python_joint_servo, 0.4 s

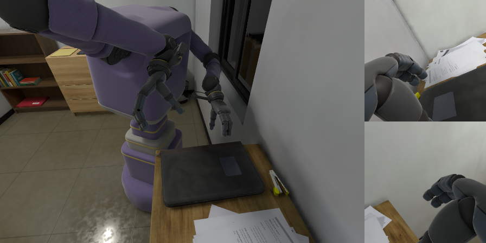R joints -18 122 22 144 -109 110 23, 370 -450 315, 58 -38 -72, -52 -85 3, 83, tips 17 -11 104, 26 92 107, 7 92 107. L joints 60 -2 -80 83 14 -40 56, 473 -219 120, 15 -46 -88, -67 61 -43, 83, tips 17 11 104, 26 -92 107, 7 -92 107. Torso joints 310. Camera 551 -752 569, -31 73 -61, 93 38 -3
right.servo_j([-0.317, 2.123, 0.385, 2.517, -1.907, 1.928, 0.396])
right.gripper.move(0.083)
right.move_thumb(0.017, -0.011, 0.104)
right.move_index(0.026, 0.092, 0.107)
right.move_middle(0.007, 0.092, 0.107)
left.servo_j([1.047, -0.040, -1.399, 1.448, 0.240, -0.692, 0.983])
left.gripper.move(0.083)
left.move_thumb(0.017, 0.011, 0.104)
left.move_index(0.026, -0.092, 0.107)
left.move_middle(0.007, -0.092, 0.107)
torso.move(0.310)

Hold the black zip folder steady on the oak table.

right.servo_j([-0.317, 2.124, 0.386, 2.518, -1.906, 1.928, 0.397])
left.servo_j([1.099, -0.160, -1.507, 1.248, 0.256, -0.630, 0.857])
